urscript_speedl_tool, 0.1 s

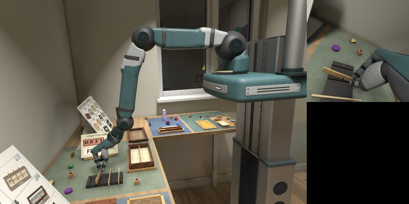R -260 453 745, -5 98 -18, -97 0 24, 0, tips 15 37 125, 17 50 125, 6 44 66. Base. Camera 503, -1 21 98, 100 5 0

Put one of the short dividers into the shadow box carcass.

speedl(in_tool([-0.072, -0.036, -0.096, -0.03, 0.00, 0.12]), a=5)
rq_move(255)
set_thumb([0.010, 0.005, -0.007])
set_index([0.002, 0.011, 0.001])
set_middle([0.000, 0.000, -0.012])
set_base([0.000, 0.000, 0.00])
